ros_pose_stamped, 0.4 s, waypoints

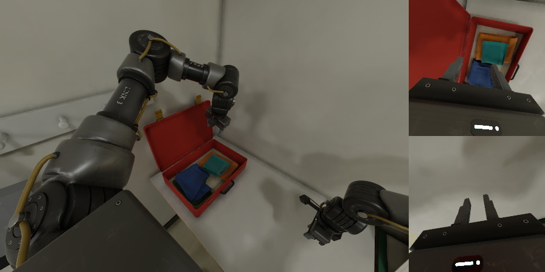R 527 -153 896, 11 3 -99, 98 -17 10, 30. L 599 364 1126, 26 30 -92, -8 -94 -33, 64. Base. Head 38 38. Camera 118 53 1526, 62 49 -62, 62 -79 0
right_pose: {position: {x: 0.5269, y: -0.1526, z: 0.8964}, orientation: {x: 0.763, y: 0.643, z: 0.050, w: 0.026}}
right_gripper: {position: 0.0296}
left_pose: {position: {x: 0.5991, y: 0.3644, z: 1.1263}, orientation: {x: -0.978, y: 0.061, z: -0.121, w: 0.161}}
left_gripper: {position: 0.0637}
base: {forward: 0.0000, left: 0.0000, turn_left: 0.000}
head: {pan: 0.665, tilt: 0.664}

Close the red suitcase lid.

right_pose: {position: {x: 0.5271, y: -0.1523, z: 0.8966}, orientation: {x: 0.764, y: 0.643, z: 0.050, w: 0.026}}
left_pose: {position: {x: 0.5911, y: 0.4367, z: 1.1795}, orientation: {x: -0.968, y: 0.072, z: -0.113, w: 0.211}}
base: {forward: -0.0001, left: 0.0000, turn_left: 0.000}
